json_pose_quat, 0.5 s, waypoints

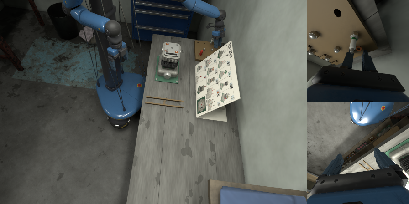R 218 -222 192, 10 0 -99, 0 100 0, 94. L 561 481 42, 33 -9 -94, 26 97 0, 28. Base. Camera 774 -759 1046, -25 45 -86, 80 59 8
{"right": {"position": [0.218, -0.222, 0.192], "rotation": [0.052, 0.000, 0.999, 0.000], "gripper": 0.094}, "left": {"position": [0.561, 0.481, 0.042], "rotation": [0.171, 0.128, 0.977, -0.024], "gripper": 0.028}, "base": [0.000, 0.000, 0.000]}

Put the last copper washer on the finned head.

{"left": {"position": [0.560, 0.481, 0.038], "rotation": [0.171, 0.128, 0.977, -0.023], "gripper": 0.000}}
